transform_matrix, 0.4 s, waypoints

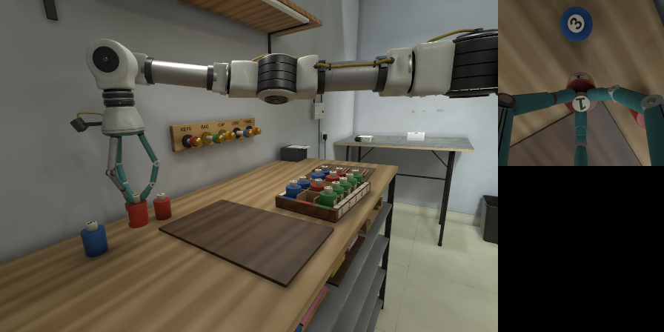R 668 -579 115, 0 0 -100, -62 -79 0, 16, tips 0 -14 199, 12 7 199, -14 8 199. Base. Camera 691 25 303, -46 -85 -23, -87 49 -5
matrix: 0.787 -0.616 0.004 0.668 -0.616 -0.787 -0.002 -0.579 0.004 -0.001 -1.000 0.115; gripper: 0.016; thumb: 0.000 -0.014 0.199; index: 0.012 0.007 0.199; middle: -0.014 0.008 0.199
base: 0.000 0.000 0.000

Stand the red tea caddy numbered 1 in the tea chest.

matrix: 0.787 -0.617 0.000 0.518 -0.617 -0.787 -0.001 -0.548 0.001 0.000 -1.000 0.141; gripper: 0.002; thumb: 0.000 -0.003 0.195; index: -0.004 -0.002 0.192; middle: 0.003 -0.002 0.192
